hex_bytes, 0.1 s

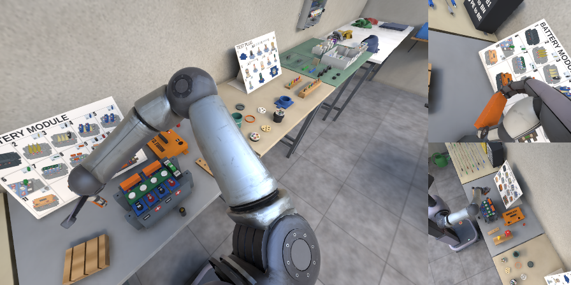R -365 505 214, 0 100 0, -91 0 42, 57, tips 12 5 104, 20 74 105, 5 74 105, -8 35 47. Base. Head -48 49. Camera 643, 0 75 66, 100 0 0

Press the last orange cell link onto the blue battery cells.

7BC71E7CF8048096727B1800800800800800800800800800800800800800800800800800
